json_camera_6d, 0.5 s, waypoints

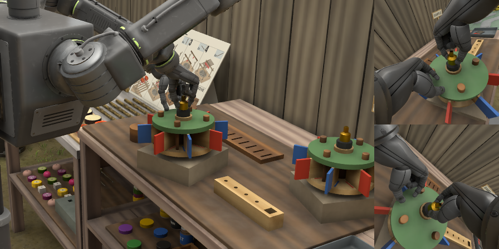R -9 -53 1582, -2 93 36, 90 -13 41, 9, tips 14 25 104, 13 54 105, 6 38 52, -9 36 47, -18 35 43. L -38 -46 1643, -2 100 -7, -100 -2 -2, 10, tips 13 -24 104, 13 -56 105, 5 -37 62, -8 -34 55, -18 -33 50. Base. Camera 705, 3 -93 -36
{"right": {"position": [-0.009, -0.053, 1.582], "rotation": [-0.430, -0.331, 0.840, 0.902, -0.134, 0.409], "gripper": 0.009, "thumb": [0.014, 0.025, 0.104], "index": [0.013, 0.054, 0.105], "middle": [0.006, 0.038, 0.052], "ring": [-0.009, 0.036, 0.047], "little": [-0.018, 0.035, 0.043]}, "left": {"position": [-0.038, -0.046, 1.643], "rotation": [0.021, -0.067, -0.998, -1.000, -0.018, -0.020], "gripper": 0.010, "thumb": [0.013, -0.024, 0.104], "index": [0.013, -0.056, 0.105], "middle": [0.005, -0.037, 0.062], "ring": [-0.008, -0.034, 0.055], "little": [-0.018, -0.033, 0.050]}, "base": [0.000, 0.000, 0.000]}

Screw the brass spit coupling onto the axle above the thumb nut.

{"right": {"position": [-0.008, -0.054, 1.581], "rotation": [-0.532, -0.312, 0.787, 0.846, -0.162, 0.508], "gripper": 0.012, "thumb": [0.014, 0.022, 0.104], "index": [0.012, 0.057, 0.105], "middle": [0.006, 0.037, 0.053], "ring": [-0.008, 0.036, 0.047], "little": [-0.018, 0.035, 0.042]}, "left": {"position": [-0.039, -0.043, 1.644], "rotation": [0.023, -0.067, -0.997, -0.999, -0.024, -0.022], "gripper": 0.012, "thumb": [0.013, -0.021, 0.105], "index": [0.012, -0.055, 0.105], "middle": [0.005, -0.037, 0.062], "ring": [-0.008, -0.034, 0.056], "little": [-0.018, -0.033, 0.051]}, "base": [0.000, 0.000, 0.000]}
